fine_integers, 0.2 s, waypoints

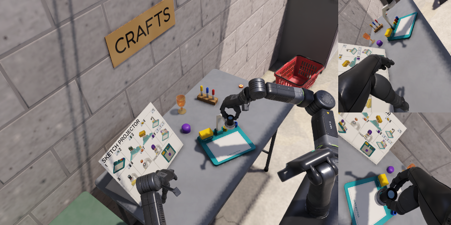R 531 -307 246, 1 -1 -100, 98 20 0, 28, tips 16 22 124, 24 66 125, 6 65 126, -10 43 56, -22 42 51. L 563 138 173, 0 0 -100, -26 97 0, 96, tips 15 12 123, 21 -106 124, 4 -106 125, -13 -107 122, -28 -104 102. Base. Camera 74 576 1277, 49 -51 -70, -78 -62 -10
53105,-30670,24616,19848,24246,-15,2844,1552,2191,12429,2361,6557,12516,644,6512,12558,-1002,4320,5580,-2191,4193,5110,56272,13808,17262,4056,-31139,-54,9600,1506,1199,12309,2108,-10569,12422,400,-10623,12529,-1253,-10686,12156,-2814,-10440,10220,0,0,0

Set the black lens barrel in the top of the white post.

53165,-30649,23467,19850,24258,-24,1387,1554,3691,12128,2274,6072,12358,546,5512,12158,-1013,4347,5557,-2153,4192,5113,56290,13834,17245,4058,-31138,-56,9600,1506,1198,12309,2108,-10569,12422,400,-10623,12529,-1253,-10686,12156,-2815,-10440,10220,2,-9,1
